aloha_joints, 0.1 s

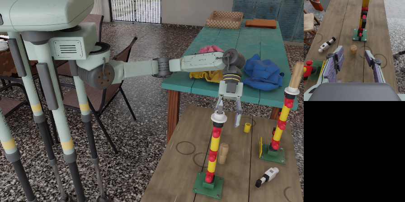R joints -46 76 70 93 -115 -86 56, 726 -144 157, -18 -68 -72, -97 25 0, 60. Torso joints 593. Base. Camera 463 -884 697, -2 85 -52, 100 1 -2
[-0.796, 1.332, 1.224, 1.629, -2.002, -1.506, 0.977, 0.50, 0.593, 0.000, 0.000, 0.000]

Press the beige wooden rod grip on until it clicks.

[-0.805, 1.282, 1.258, 1.621, -1.967, -1.483, 1.021, 0.50, 0.593, 0.000, 0.000, 0.000]
